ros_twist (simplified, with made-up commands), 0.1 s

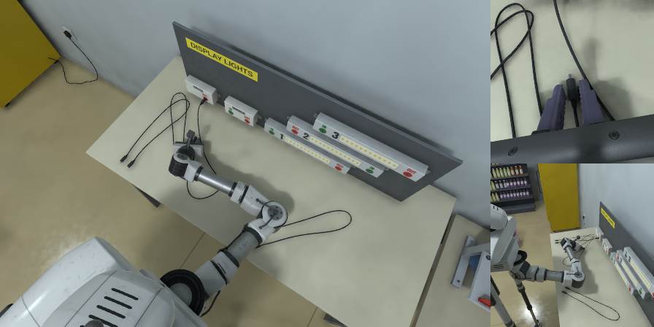R 667 408 19, 64 43 -64, 55 -83 0, 20. Base. Camera 349 -134 1116, 31 26 -91, 63 -77 -1

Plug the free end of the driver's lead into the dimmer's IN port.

twist: {linear: {x: -0.003, y: 0.003, z: -0.004}, angular: {x: 0.00, y: 0.00, z: 0.00}}
gripper: {position: 0.020}
cmd_vel: {linear: {x: 0.000, y: 0.000}, angular: {z: 0.00}}
